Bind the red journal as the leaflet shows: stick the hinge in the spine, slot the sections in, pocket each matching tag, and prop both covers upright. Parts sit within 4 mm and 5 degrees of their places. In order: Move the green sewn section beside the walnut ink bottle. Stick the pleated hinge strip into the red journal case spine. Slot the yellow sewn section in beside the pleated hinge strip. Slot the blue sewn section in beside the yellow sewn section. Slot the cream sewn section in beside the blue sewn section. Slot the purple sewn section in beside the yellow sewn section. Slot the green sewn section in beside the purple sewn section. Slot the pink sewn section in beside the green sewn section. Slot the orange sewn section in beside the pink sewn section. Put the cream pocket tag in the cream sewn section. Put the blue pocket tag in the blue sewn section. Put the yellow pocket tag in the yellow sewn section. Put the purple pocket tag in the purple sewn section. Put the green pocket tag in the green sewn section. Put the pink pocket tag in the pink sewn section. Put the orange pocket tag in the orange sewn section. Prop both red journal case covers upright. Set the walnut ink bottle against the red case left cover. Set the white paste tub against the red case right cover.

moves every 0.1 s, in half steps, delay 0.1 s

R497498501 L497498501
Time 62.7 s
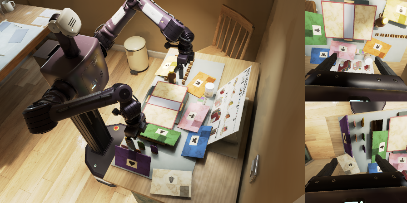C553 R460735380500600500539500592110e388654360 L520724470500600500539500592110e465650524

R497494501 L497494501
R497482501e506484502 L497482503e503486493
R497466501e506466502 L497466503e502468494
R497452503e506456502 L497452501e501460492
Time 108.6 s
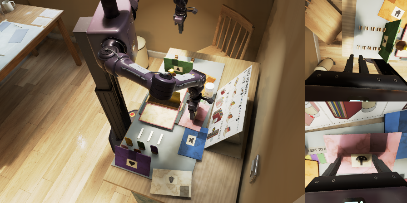C553 R532791449500600499460499408090e491679405 L523739573500600500462500407014e476660629

R504510515505494498500
R502502505
R496482498
R498462499
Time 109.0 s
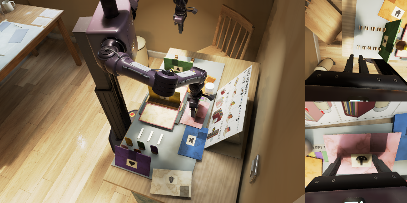C553 R533792452499600498464498407090e493679408 L523739573500600500462500407014e477660629

R498468499
R496486498
R496498500500500500500
hold
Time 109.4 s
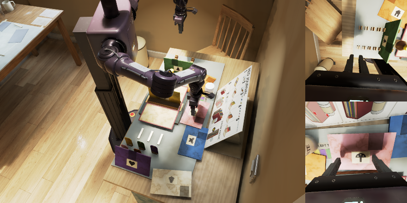C553 R533786452500600500464500407090e491676406 L523739573500600500462500407014e476660629

R500500496500500500470
R495496481
R491494461
R485492428
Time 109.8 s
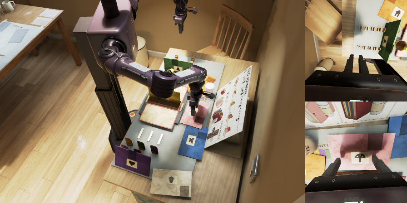C553 R533786451500600500464500407090e490676405 L523739573500600500462500407014e476660629

R482490401e452486451
R480488385e441494446
R480486380500498500500e435504448
R479488378
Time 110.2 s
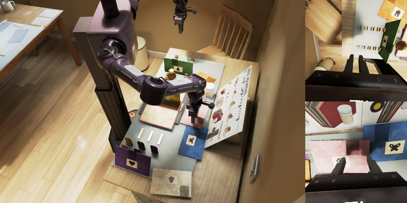C553 R530784431500600500464500407060e479674394 L523739573500600500462500407014e476660629

R478488384e440512463
R482490405499500502500
R487492435
R495494467
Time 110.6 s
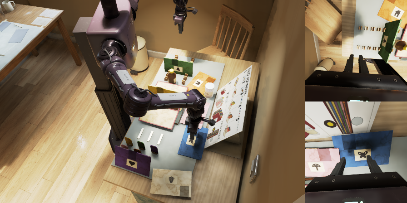C553 R526782408500600500465500406060e465676385 L523739573500600500462500407014e476660629

hold
R497498501
hold
R497500501
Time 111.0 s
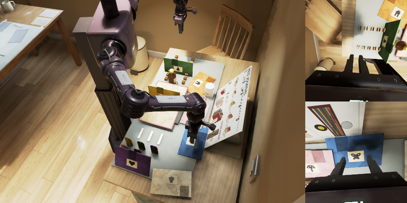C553 R525781402500600500465500406060e463675384 L523739573500600500462500407014e476660629

R497508501
R497518501
R498530504501498498500
R498540504
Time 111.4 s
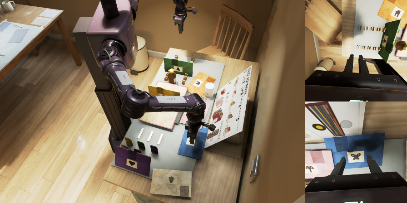C553 R525783402499600500465500406060e464676384 L523739573500600500462500407014e476660629

R499538502
R499528502
R497518501
R496512500
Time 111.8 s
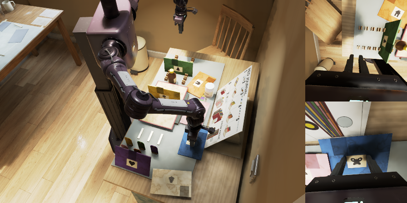C553 R525792402500600500466500406060e466679385 L523739573500600500462500407014e476660629

R490506498
R481508494
R471508492
R467508490
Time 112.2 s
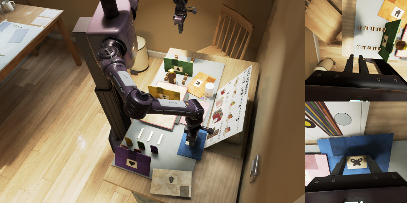C553 R524792402500600500466500406060e465680385 L523739573500600500462500407014e476660629

R462508488e472512488
R458508486
R458508486
R460508487
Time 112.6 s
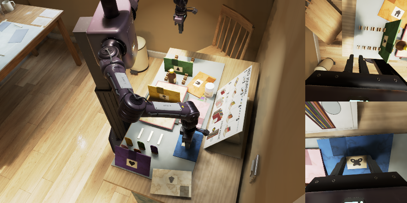C553 R518792400501600500466500406060e459681382 L523739573500600500462500407014e476660629

R461508490
R463508490
R467508490
R471506492
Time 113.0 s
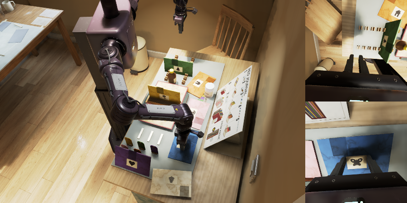C553 R511792398501600500466500406060e452681380 L523739573500600500462500407014e476660629

R479504493
R488496497
R494476499
R498458499
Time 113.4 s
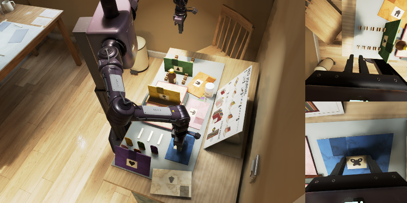C553 R508792397500600500466500406060e449681379 L523739573500600500462500407014e476660629

R497468501
hold
hold
hold
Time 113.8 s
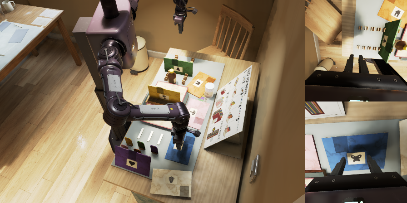C553 R507786397500600500466500406060e446680378 L523739573500600500462500407014e476660629

hold
hold
R497482501
R497460501
